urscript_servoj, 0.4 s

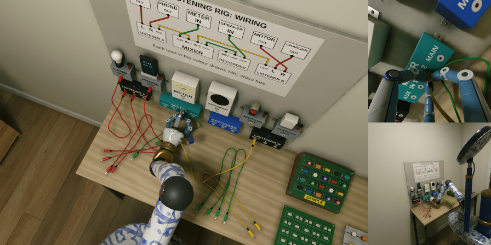R joints 10 47 28 121 10 -74 158, 680 94 109, 100 2 -6, -6 0 -100, 7, tips 0 -11 130, 10 6 131, -11 5 131. Torso joints 461. Base. Camera 199 -93 1282, 35 13 -93, 38 -92 1
servoj([0.1764, 0.8132, 0.4807, 2.1134, 0.1711, -1.2891, 2.7627])
rq_move(243)
set_thumb([0.000, -0.011, 0.130])
set_index([0.010, 0.006, 0.131])
set_middle([-0.011, 0.005, 0.131])
set_torso([0.461])
set_base([0.000, 0.000, 0.0000])

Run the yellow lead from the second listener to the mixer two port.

servoj([0.1782, 0.8085, 0.4836, 2.1251, 0.1724, -1.2965, 2.7633])
rq_move(255)
set_thumb([0.000, 0.003, 0.120])
set_index([-0.010, -0.006, 0.112])
set_middle([0.010, -0.005, 0.112])
set_base([0.000, 0.000, -0.0001])
